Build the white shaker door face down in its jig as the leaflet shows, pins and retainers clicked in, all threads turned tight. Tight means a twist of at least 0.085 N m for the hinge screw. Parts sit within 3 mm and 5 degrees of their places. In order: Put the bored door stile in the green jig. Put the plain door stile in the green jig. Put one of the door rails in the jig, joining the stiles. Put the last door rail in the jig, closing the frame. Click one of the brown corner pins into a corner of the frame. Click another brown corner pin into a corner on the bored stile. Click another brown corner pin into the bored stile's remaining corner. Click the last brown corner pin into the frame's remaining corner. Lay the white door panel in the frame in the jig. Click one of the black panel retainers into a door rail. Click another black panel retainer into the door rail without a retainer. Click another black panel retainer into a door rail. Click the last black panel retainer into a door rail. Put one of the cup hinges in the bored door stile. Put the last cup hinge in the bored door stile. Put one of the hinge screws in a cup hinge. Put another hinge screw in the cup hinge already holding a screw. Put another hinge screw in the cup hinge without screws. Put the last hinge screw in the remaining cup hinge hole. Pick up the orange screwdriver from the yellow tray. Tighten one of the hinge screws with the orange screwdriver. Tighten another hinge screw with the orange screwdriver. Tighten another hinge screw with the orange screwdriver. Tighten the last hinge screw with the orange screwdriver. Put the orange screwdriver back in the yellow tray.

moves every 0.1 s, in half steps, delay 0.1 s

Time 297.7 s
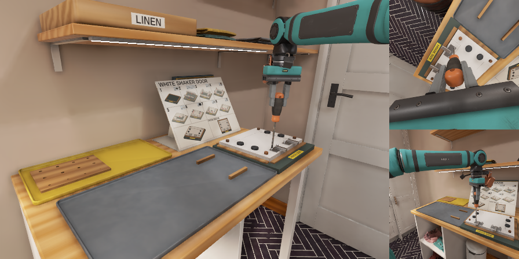C517 R570535440500600500401500516031

R498506498500654500500
R497506499500654500500
R497506499500656500500
R497506500500656500500
R499506502500656500500
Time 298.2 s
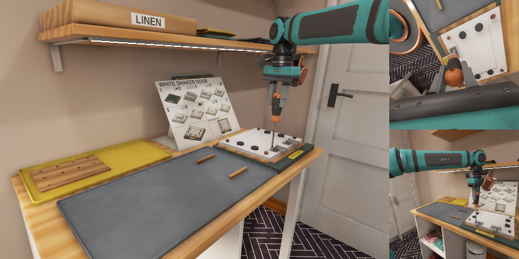C517 R569535440500600500463500593031

R499506502500654500500
R500506500500654500500
R500506500500654500500
R502506500500654500500
R503504501500650500500
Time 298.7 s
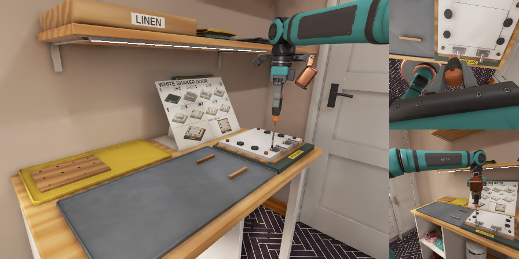C517 R569535441500600500561499579031

R503498500498614501500
R501492498500564500500
R499490497500488500500
R500490496500424500500
R500494496500378500500
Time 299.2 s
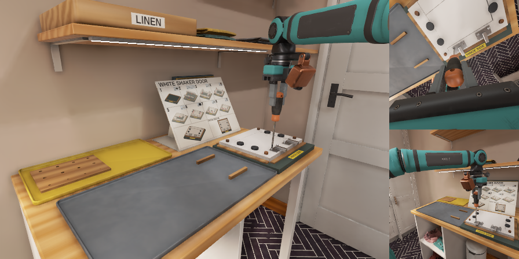C517 R569534441500600500584500555031

R499498497500356500500
R498500496500350500500
R499500496500348500500
R499500494500348500500
R501500494500348500500
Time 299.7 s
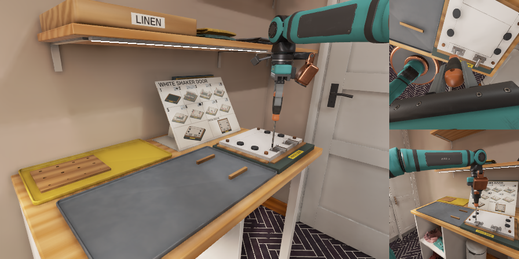C517 R569534440500600500501500600031

R502500494502346500500
R503500496502346500500
R503500497502346501500
R502500497500348500500
R503500497500348500500
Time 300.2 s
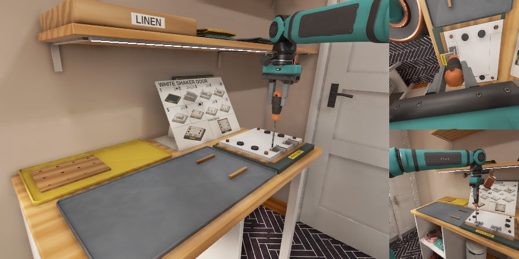C517 R570534440500600500415500552031

R503500498500346500500
R504500499500346500500
R504500499500346500500
R504500498500346500500
R504500499500346500500
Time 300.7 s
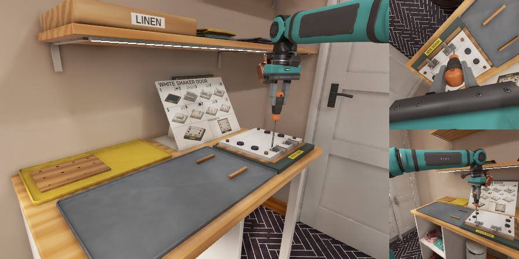C517 R570534440500600500411500454031

R503500499500346500500
R502500501500346500500
R501500502500346500500
R501500502498346501500
R500500500498350501500
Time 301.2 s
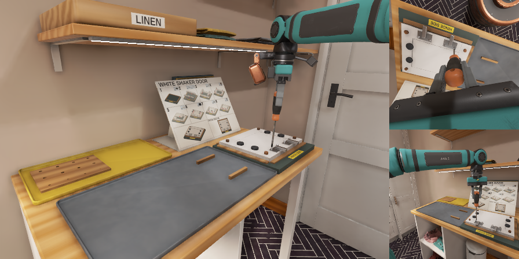C517 R571534440500600500495500400031

R500506500498384500500
R498512500500432500500
R501514498500506500500
R501510498501572498500
R500506496500620500500
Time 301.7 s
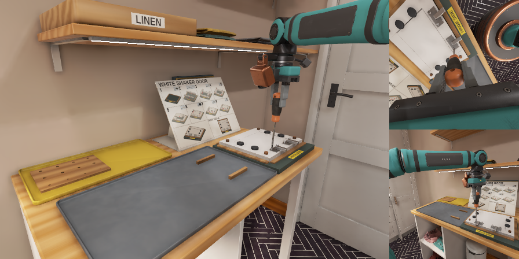C517 R570535441500600499531499405031

R501506496500642500500
R501506494502652500500
R500506494502654500500
R499506494502656500500
R498506496500656500500
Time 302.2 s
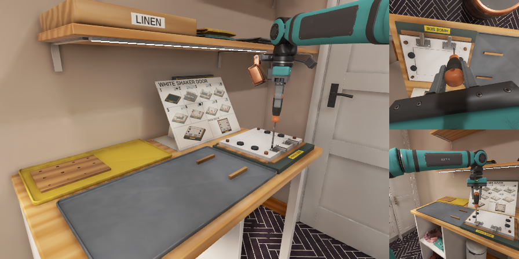C517 R570535440500600500439500421031

R499506496500656500500
R498506496500656500500
R497506496501656498500
R497506497501656498500
R498506498500656500500
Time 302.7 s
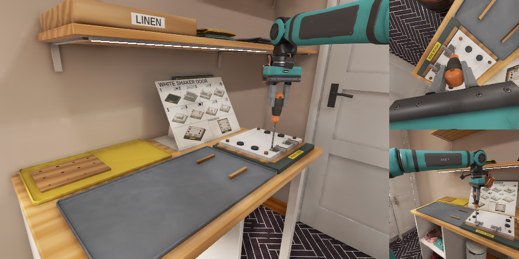C517 R570535440500600500401500512031

R498506498500656500500
R497506499500654500500
R497506499500654500500
R497506500500656500500
R500506500500656500500
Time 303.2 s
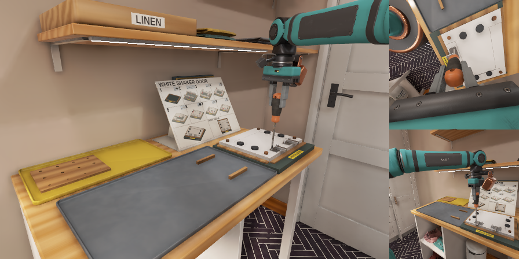C517 R569535440500600500459500591031

R500506500500656500500
R500506500500656500500
R500506502500656500500
R500506502498656500500
R503506501498654501500
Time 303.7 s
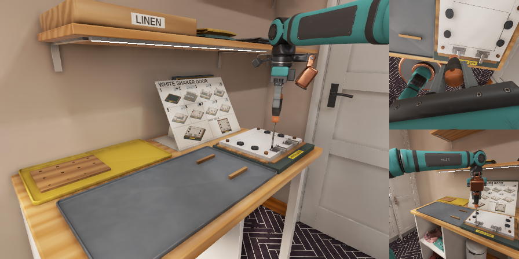C517 R569535441500600500558500582031

R502506499500622500500
R501506499500578500500
hold
hold
hold
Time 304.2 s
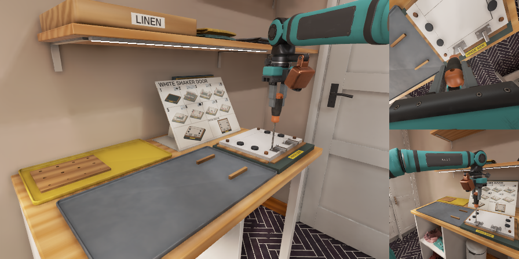C517 R570535441501600500591499541031

hold
R501498498
R501490498500494500500
R500490496500456500500
R500490496502410501500
R498496495502372501500
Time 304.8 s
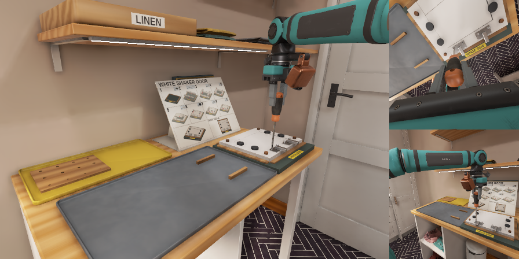C517 R570534441501600500583500555031

R498498496500354500500
R500500494500348500500
R501500494500348500500
R502500495500348500500
R501500496500348500500
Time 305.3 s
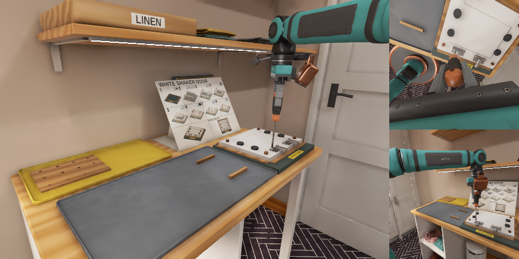C517 R569534440500600500499500600031

R502500496500346500500
R501500496500346500500
R502500495502346501500
R504500495502346501500
R504500496501346501500
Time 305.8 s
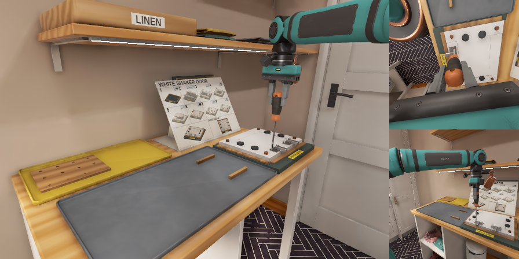C517 R570534440500600500414500550031

R503500498500346500500
R504500499500346500500
R502500500500346500500
R502500500500348500500
R502500501500348500500
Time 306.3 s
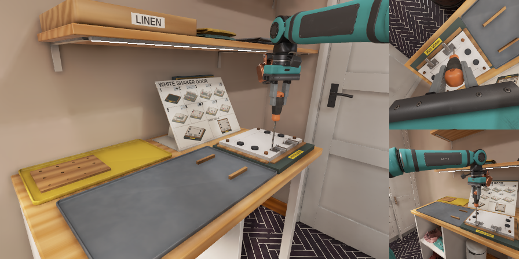C517 R570534440500600500412500452031

R502500501500348500500
R503500500500346500500
R503500500500346500500
R501500502500346500500
R500500502500352500500
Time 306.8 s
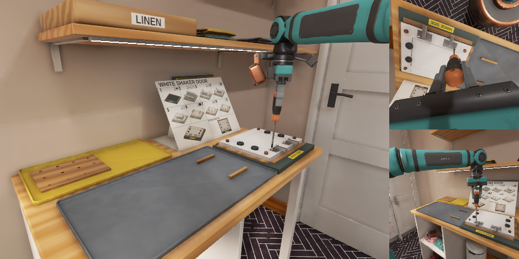C517 R571534440500600500496500400031

R500506500498388500500
R500512498498438500500
R501514498498512499500
R500510496500576500500
R500506496500622500500
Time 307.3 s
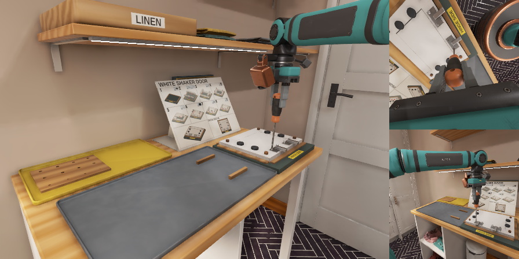C517 R570535441500600499530499404031

R499506496500644500500
R501506496500652500500
R500506496500654500500
R498506494502656499500
R499506494502656499500
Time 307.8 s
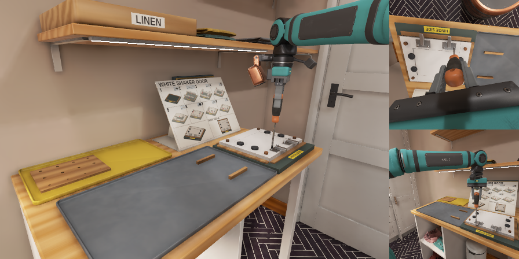C517 R570535440500600499437499422031

R498506494502656499500
R498506496500656500500
R497506496500656500500
R499506498500656500500
R498506498500656500500
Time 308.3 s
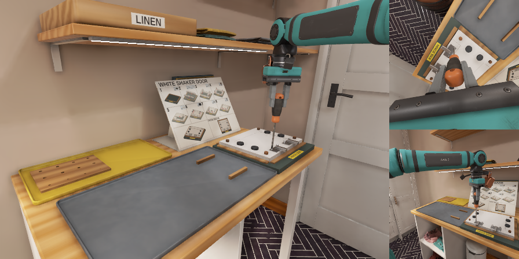C517 R570535440500600500401500514031

R498506498500656500500
R497506499499654498500
R497506499499654498500
R497506500499654499500
R499506502500656500500
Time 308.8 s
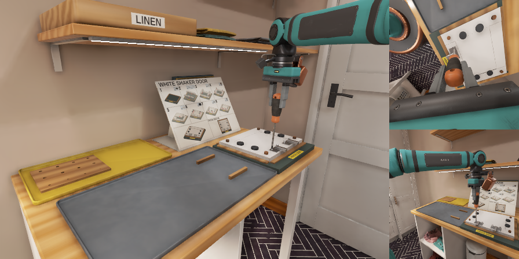C517 R569535440500600500461500592031

R500506500500656500500
R500506500500656500500
R500506500500656500500
R500506502500656500500
R503504501500654500500
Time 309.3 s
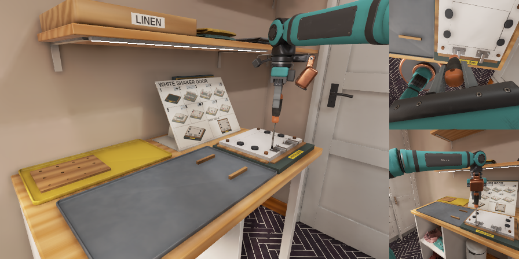C517 R569536441501600500559499581031

R503500500498618501500
R501492499
R499490497500498500500
R498490495500432500500
R500494496502384501500
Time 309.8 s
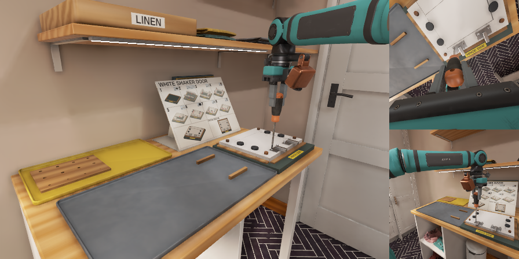C517 R569534441500600500585500553031

R500498496502362501500
R501498496501356501500
R499500496500354500500
R500500496500352500500
R501500496500352500500
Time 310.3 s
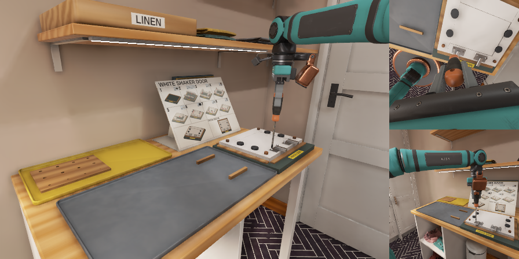C517 R569534440500600500507500600031

R502500496502352500500
R503500494502352500500
R502500494502352501500
R503500495500352500500
R503500497500352500500
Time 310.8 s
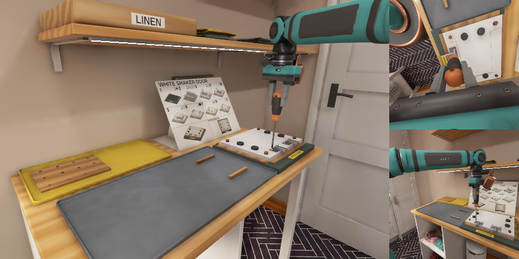C517 R570534440500600500420500560031

R503500498500350500500
R504500498500350500500
R504500499500354500500
R502506500500388500500
R502512498
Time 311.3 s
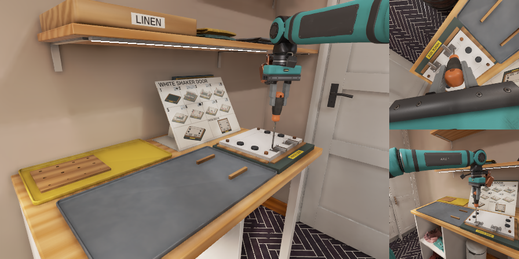C517 R570534440500600500405500468031

R501514498500500500500
R499510497500560500500
R499506497500602500500
R499506497500622500500
R498506498500628500500
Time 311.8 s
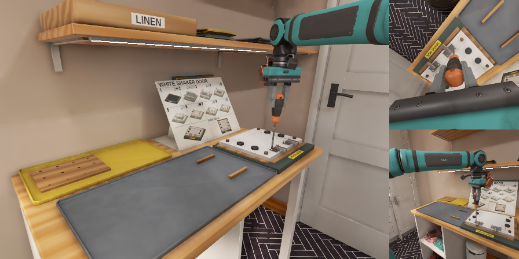C517 R570536440500600500400500497031

R498506498500628500500
R498506498500600500500
hold
R499506498500528500500
hold
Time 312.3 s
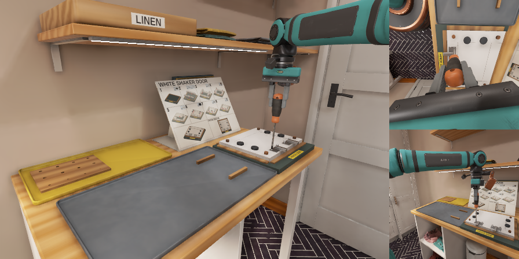C517 R570536440500600500416500554031

hold
hold
R499504498500542500500
R499504498500578500500
R499504498500580500500
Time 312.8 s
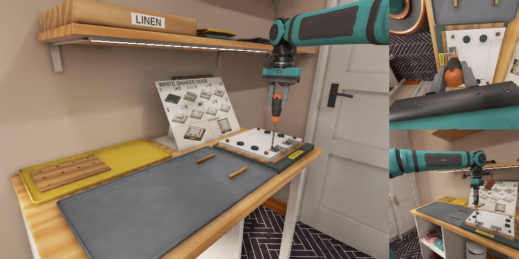C517 R570536440500600500426500567031

R499504499500554500500
hold
hold
hold
hold
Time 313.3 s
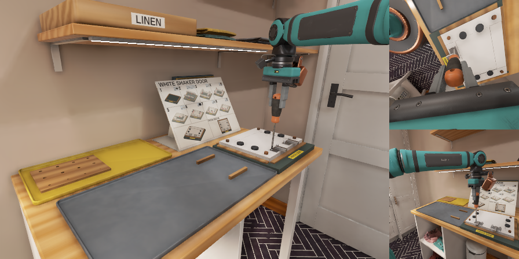C517 R569536440500600500443500582031

R499504497500544500500
R499504497500580500500
R498504499500582500500
hold
hold
R501504498
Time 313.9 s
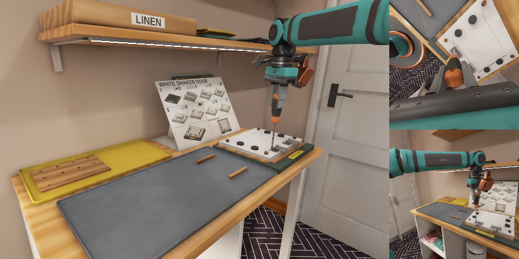C517 R569536440500600500475500597031

hold
hold
R500502498500494500500
R500498498500486500500
R501486496500486500500
